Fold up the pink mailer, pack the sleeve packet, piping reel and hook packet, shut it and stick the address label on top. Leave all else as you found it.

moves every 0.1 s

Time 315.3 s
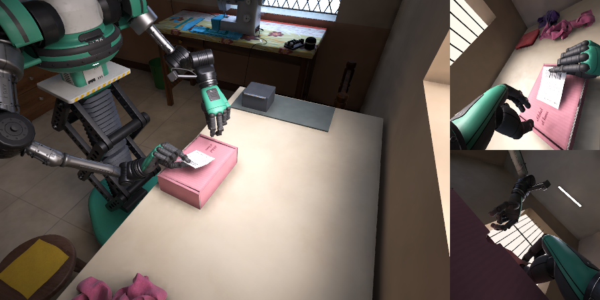C541 R472648402593506464518406530000t515540623i517550625m506545562r490543556l478542551e367609385 L490640431500600500459500591022t515472625i524435626m506435625r490460566l479461560e455624527

hold
R500500500
hold
hold
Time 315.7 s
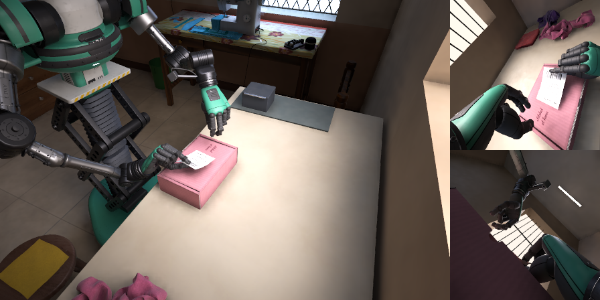C541 R472648401593506464518406530000t515540623i517550625m506545562r490543556l478542551e367610386 L490640431500600500459500591022t515472625i524435626m506435625r490460566l479461560e455624527

hold
L498501497
L489508482
L481515467e496498480
Rt504516494 L480521465e502494484
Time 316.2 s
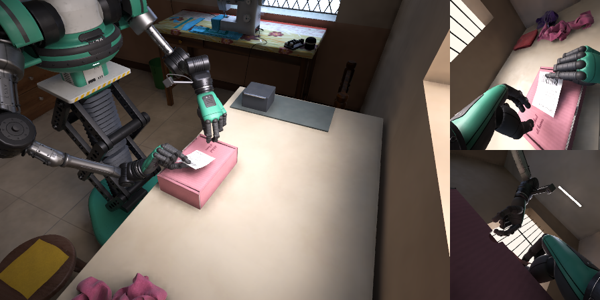C541 R472648402593506464518406530000t515540623i517550625m506545562r490543556l478542551e367610386 L485643424500600500459500591022t515472625i524435626m506435625r490460566l479461560e454624523

L484523473e506492491
L491521485e504496497
L497517494
L499516499
